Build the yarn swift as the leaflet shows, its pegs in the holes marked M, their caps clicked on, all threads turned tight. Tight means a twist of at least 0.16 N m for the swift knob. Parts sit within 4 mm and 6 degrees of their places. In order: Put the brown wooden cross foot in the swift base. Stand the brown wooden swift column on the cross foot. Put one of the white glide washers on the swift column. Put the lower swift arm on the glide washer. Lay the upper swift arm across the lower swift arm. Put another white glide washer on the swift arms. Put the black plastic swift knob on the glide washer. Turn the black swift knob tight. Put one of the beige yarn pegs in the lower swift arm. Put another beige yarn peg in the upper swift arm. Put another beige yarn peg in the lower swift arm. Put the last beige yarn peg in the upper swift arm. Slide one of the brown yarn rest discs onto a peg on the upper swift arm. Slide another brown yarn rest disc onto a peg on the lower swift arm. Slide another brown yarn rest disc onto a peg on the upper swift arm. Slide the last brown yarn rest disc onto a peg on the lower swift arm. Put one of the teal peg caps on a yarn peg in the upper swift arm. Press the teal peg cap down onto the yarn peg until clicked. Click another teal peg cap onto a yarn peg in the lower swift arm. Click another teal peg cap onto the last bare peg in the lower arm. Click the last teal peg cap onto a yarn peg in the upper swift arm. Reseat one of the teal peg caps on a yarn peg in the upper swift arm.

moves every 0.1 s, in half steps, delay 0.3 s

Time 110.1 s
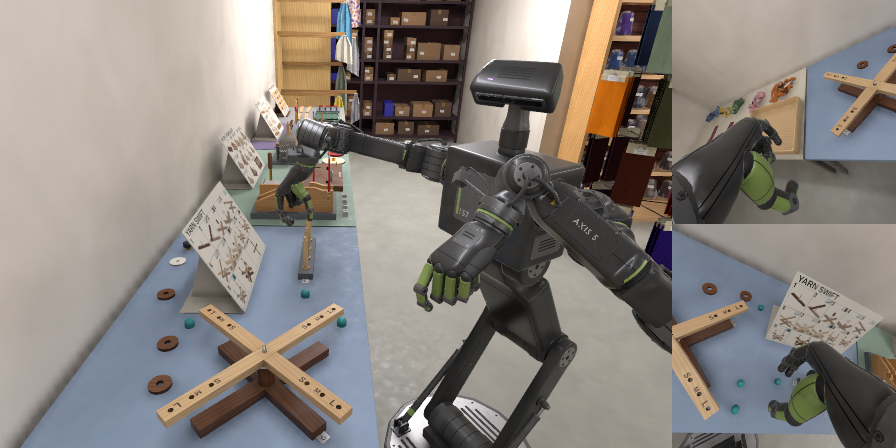C525 R475614508533593485412536530044t515517624i524576626m507576626r490540566l479539560e501578579 L543600391500600500587500550038t515489614i515417615m506457574r490460566l479461559e622593375

hold
hold
hold
hold
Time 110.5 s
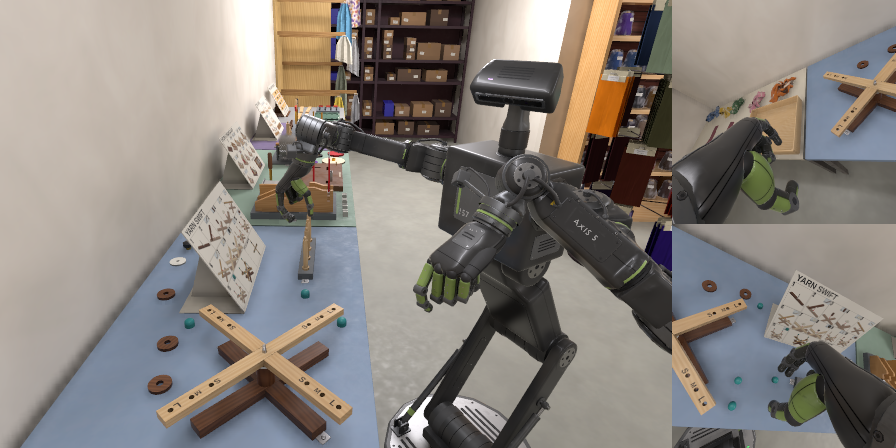C525 R475614509534593486412536530044t515517624i524576626m507576626r490540566l479539560e501578580 L543600391500600500587500550038t515489614i515417615m506457574r490460566l479461559e622593375

R504498499
hold
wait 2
B501498500
B505493501
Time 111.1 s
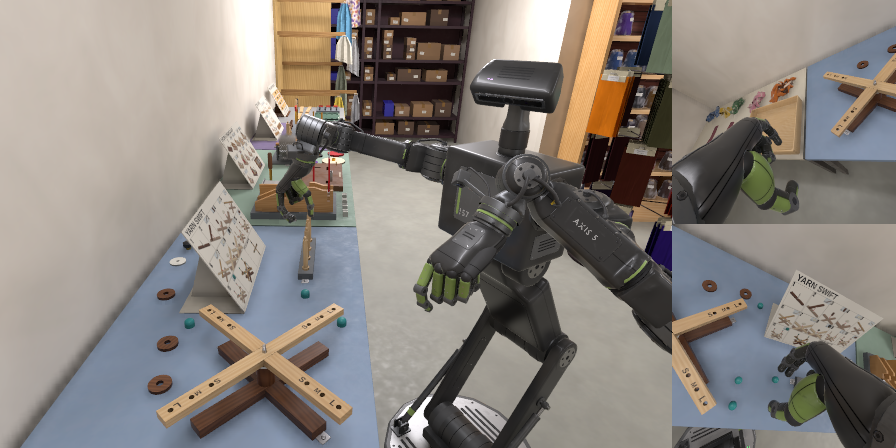C525 R476614508534593486412536530044t515517624i524576626m507576626r490540566l479539560e501578580 L543600391500600500587500550038t515489614i515417615m506457574r490460566l479461559e622593375

B511484502
B517476503
B522468504
B527461505
B530455506
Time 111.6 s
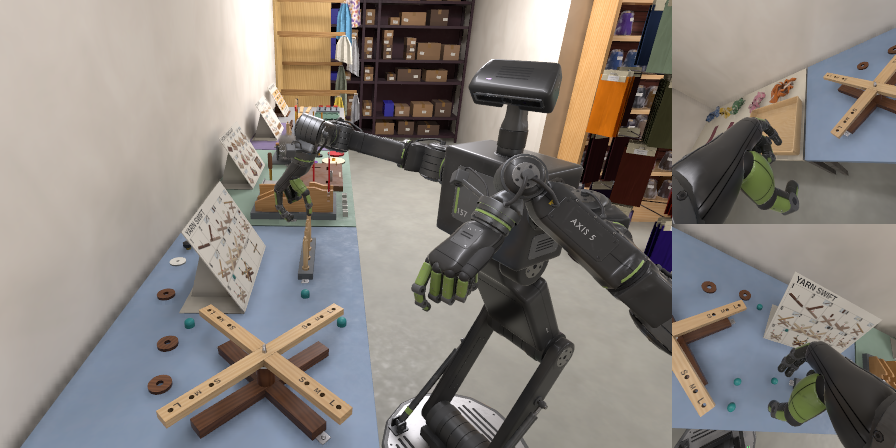C525 R472613509533593486411536530044t515517624i524576626m507576626r490540566l479539560e494578582 L540600392499600500587501550038t515489614i515417615m506457574r490460566l479461559e616593378

B534451507
B536448507
B538445507
B539443507
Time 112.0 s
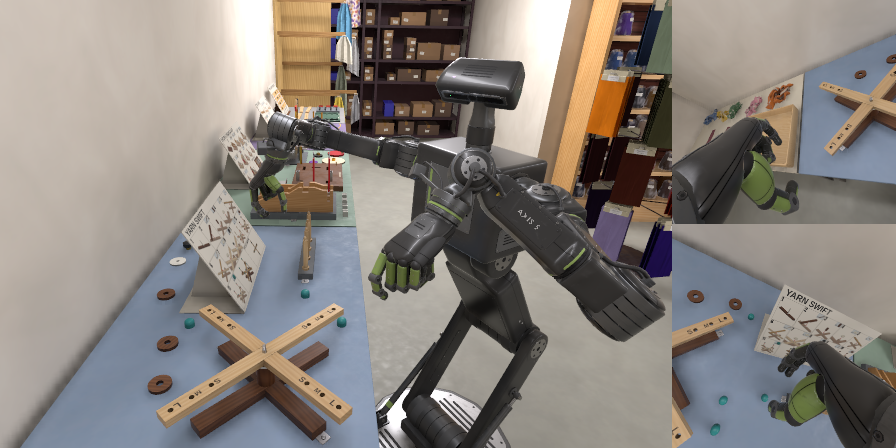C525 R451614517534593486411536528044t515517624i524576626m507576626r490540566l479539560e473578590 L521600401500600500586500551038t515489614i515417615m506457574r490460566l479461559e598593388

B539443508
B538445507
B536448507
B533452506
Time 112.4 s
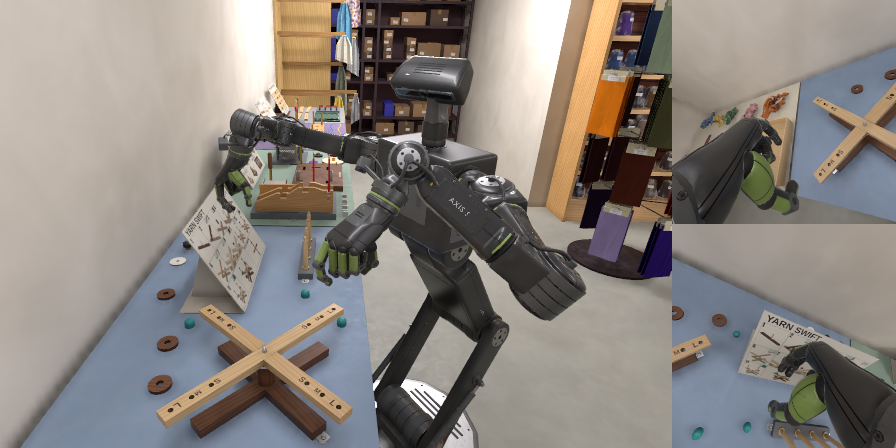C525 R425614526534593487411536526044t515517624i524576626m507576626r490540566l479539560e444578600 L497600412500600500585500553038t515489614i515417615m506457574r490460566l479461559e574593401

B529457506
B525463505
B521470504
B516478503
